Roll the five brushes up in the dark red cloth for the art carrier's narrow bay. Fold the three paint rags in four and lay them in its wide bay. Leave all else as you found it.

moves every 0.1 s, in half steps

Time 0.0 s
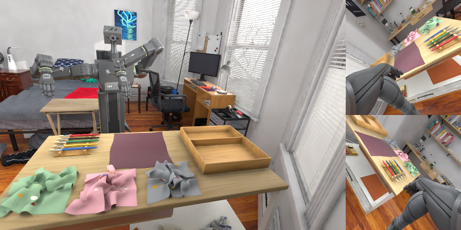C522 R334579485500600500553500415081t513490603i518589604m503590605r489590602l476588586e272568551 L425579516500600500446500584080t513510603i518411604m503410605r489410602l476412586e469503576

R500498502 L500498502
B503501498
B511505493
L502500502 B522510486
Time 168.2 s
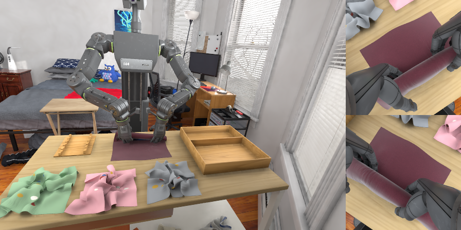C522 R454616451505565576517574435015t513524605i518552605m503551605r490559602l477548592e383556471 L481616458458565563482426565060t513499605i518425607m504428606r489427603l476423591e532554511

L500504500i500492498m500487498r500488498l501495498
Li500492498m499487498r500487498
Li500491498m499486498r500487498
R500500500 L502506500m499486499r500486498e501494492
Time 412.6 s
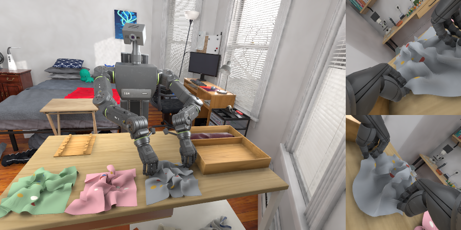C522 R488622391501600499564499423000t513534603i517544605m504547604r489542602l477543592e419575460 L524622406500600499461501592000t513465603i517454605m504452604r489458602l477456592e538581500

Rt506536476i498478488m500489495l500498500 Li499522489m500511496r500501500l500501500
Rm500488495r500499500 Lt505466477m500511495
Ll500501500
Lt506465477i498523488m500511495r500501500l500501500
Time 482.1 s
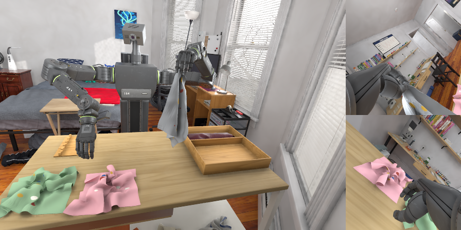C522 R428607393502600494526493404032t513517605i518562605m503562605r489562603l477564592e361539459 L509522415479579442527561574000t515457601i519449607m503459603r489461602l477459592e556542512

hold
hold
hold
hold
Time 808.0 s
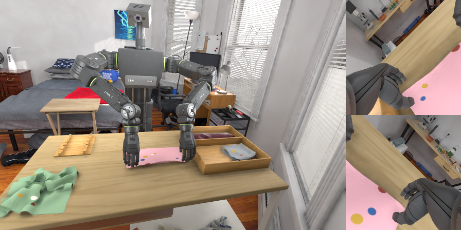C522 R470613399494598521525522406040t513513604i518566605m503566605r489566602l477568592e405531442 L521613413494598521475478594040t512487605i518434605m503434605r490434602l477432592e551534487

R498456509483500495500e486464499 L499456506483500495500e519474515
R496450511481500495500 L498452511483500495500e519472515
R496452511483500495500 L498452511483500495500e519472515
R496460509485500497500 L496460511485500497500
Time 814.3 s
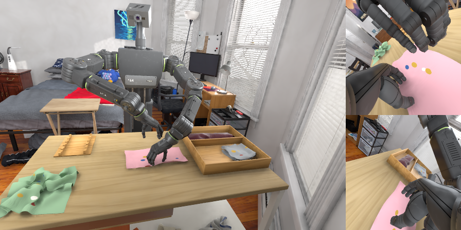C522 R483603432500600500597500526056t513505604i518573605m503574605r489574602l477574592e394534442 L493621409500600500597500526040t513486605i518434606m503434605r490438603l477437592e533553480

Li500502500m500503500r500503500l500503500
Lt500499500i500502500
L500500502m500502500r500502500l500502500
Li500502500r500502500l500502500
Lt500499500
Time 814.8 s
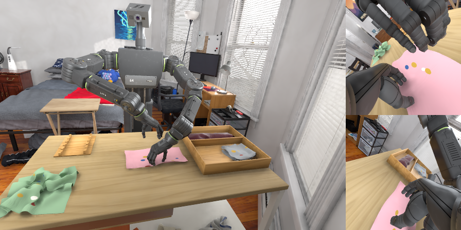C522 R483603432500600500597500526056t513505604i518573605m503574605r489574602l477574592e394534442 L493621409500600500597500526036t513486605i518436606m503437605r490442602l476440592e533553480

Lt500498500m500501500r500502500l500502500
Li500501500m500502500
hold
Li500502500r500501500l501501500
Lt500498500m500501500r500501500l501502500
L499496504r500502500
L499492504i500501500m500501500
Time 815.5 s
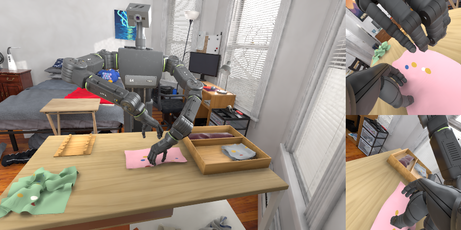C522 R483603432500600500597500526056t513505604i518573605m503574605r489574602l477574592e394534442 L493621409500600500597500526031t513484605i518440606m504440605r490445602l477444592e533553480

L499490504t500498500m500501500l500501500
L500488502i500501500m500502500r500501500
Lt500498500i500501500l500501500
Lt500499500i500499500m500499500r500497500l500496500
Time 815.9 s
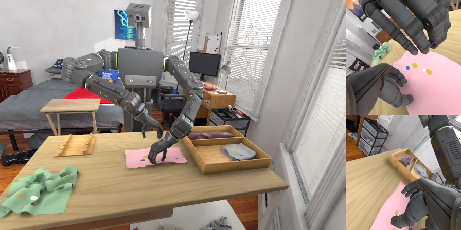C522 R483603432500600500597500526056t513505604i518573605m503574605r489574602l477574592e394534442 L493620409500600500597500526028t513482605i518441606m504442605r490446602l477444592e534553480

Lt500505500i500494500m500492500r500490500l500489500
Lt500511500i500488500m500487500r500484500l499483500
Lt500514500i500486500m500485500r500482500l500483499
hold
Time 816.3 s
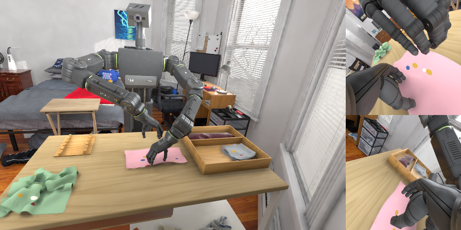C522 R483603432500600500597500526056t513505604i518573605m503574605r489574602l477574592e394534442 L493620409500600500597500526053t513493605i518427606m504427605r490428603l476425591e534553480

hold
L499498504
hold
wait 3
L498502502
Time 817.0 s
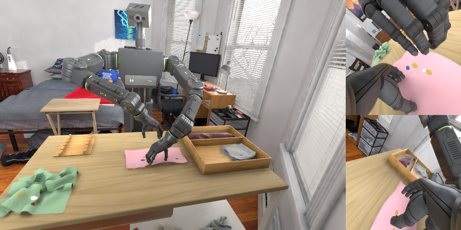C522 R483603432500600500597500526056t513505604i518573605m503574605r489574602l477574592e394534442 L493620409500600500597500526059t513497605i518425606m504424605r490425603l477423591e534553480

L498506502
hold
L501504504
L501502504
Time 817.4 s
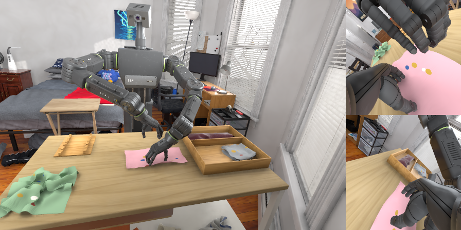C522 R483603432500600500597500526056t513505604i518573605m503574605r489574602l477574592e394534442 L493621409500600500597500526059t513497605i518425606m504424605r490425603l477423591e533553480

L501502504
hold
L498500502
L498500502
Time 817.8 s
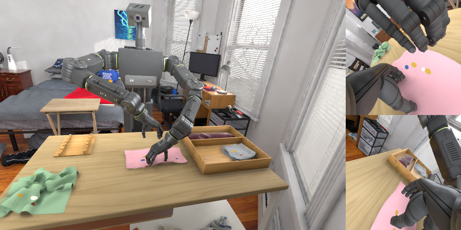C522 R483603432500600500597500526056t513505604i518573605m503574605r489574602l477574592e394534442 L493621409500600500597500526059t513497605i518425606m503424605r490425603l477423591e533554480

L498502502
hold
Lt499500499
hold
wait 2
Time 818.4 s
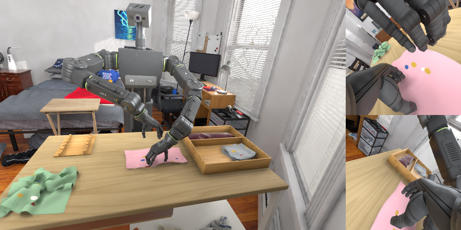C522 R483603432500600500597500526056t513505604i518573605m503574605r489574602l477574592e394534442 L493622409500600500597500526059t512497604i518425606m504425605r490425603l477423591e533554480

hold
hold
L500502502
L500504502
Lt500500501i500499500
hold
Lm499499501
Li499499499
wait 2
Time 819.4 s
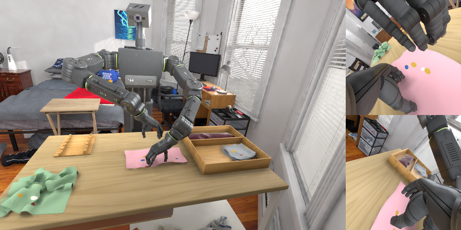C522 R483603433500600500597500526056t513505604i518573605m503574605r489574602l477574592e394534442 L493622409500600500597500526060t513497605i517424605m503425605r490425603l477423591e532554480

hold
Li501500501
L501502504498500500500
L501502504498500502500t500500499
hold
L500504502499500504500
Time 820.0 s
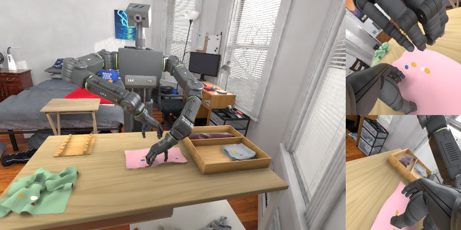C522 R483603432500600500597500526056t513505604i518573605m503574605r489574602l477574592e394534442 L493622409499600499597501526060t513497604i518424606m503425605r490425603l477423591e533554481

hold
L500502502
Lm500499500
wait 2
Lt500493501i500503500m500504500r500503500l500507501
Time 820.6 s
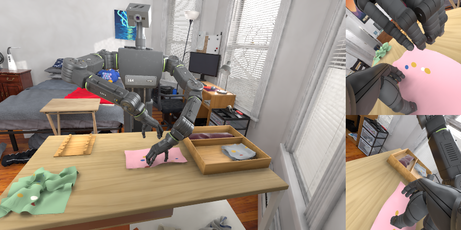C522 R483603432500600500597500526056t513505604i518573605m503574605r489574602l477574592e394534442 L493622409498600499597502526060t513497604i518424606m503424606r490425603l477423591e533555481

Lt500488501i500508500m500510500r500509500l500512501
Lt500486501i500510500m500512500r500511500l500513500
L499504504t500488500i500510500m500512500r500511500l500511500
Lt500490500i500511500m500513500r500512500l500504500
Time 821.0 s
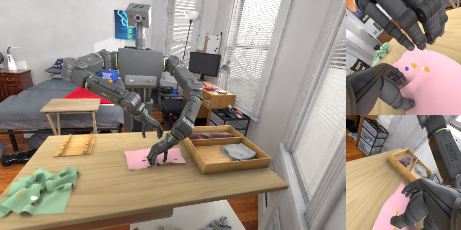C522 R483603433500600500597500526056t513505604i518573605m503574605r489574602l477574592e394534442 L493621409498600499597502526042t512489605i518434606m503435606r490435603l477438592e533554481

Lt500490500i500509500m500506500r500506500l500505500
L498502502t501490500i500507500m500506500r500506499
Lt501494499i500504499m500503499r500506500l500506500
Lt502478493i499514496m501509497r500509500l500508500
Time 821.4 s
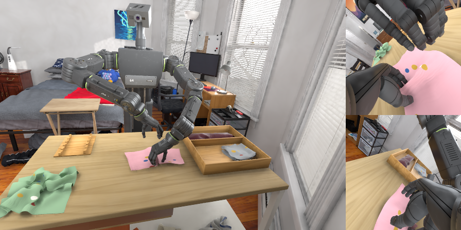C522 R483603433500600500597500526056t513505604i518573605m503574605r489574602l477574592e394534442 L493621409498600499597502526026t512482605i518443606m503444606r490445602l477443592e533554481

Lt504465486i499521493m501513496r500508500l500508500
Lt504470488i499517494
L499500504t502484493i500510496r500504500l500504500
L501502504t500492497i500507498m500506499r500504500l500504500
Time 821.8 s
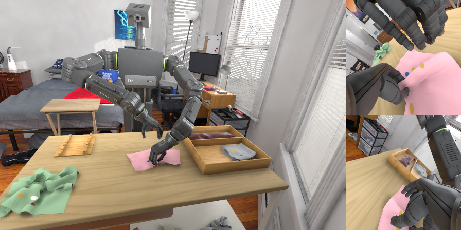C522 R483603432500600500597500526056t513505604i518573605m503574605r489574602l477574592e394534442 L493622409497600499597503526001t514465601i517453603m504451604r490453602l477451592e533555481

Lt500497499i500505499m500505499r500504500l500504500
Lt499501501i500504500m500504500
Lt499502502i500503500r500503500l500503500
L501504504t499503502i500502500m500503500
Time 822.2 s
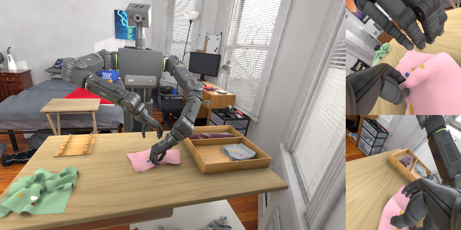C522 R483603432500600500597500526056t513505604i518573605m503574605r489574602l477574592e394534442 L493622409497600499597503526002t514469603i518455604m504453605r490457602l476456592e533555481

Lt499502501r500502500l500502500
Lt499502501r500502500l501502500
L501502504t499503501i500500501m500502500
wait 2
L501504504r500501500l500501500
Lm500502500
hold
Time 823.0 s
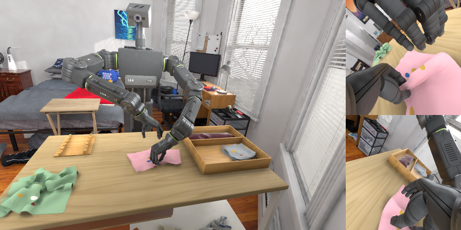C522 R483603432500600500597500526056t513505604i518573605m503574605r489574602l477574592e394534442 L493622409497600499597503526003t513471604i518456605m503455605r490460602l477459592e533555481

hold
L500500502t500498500i500502500m500502500
L503502504t501486495i499508497m500506498
Lt503473487i499515493m501510496r500501500l500501500
Lt505464478i498520489m501513493
Li499520489
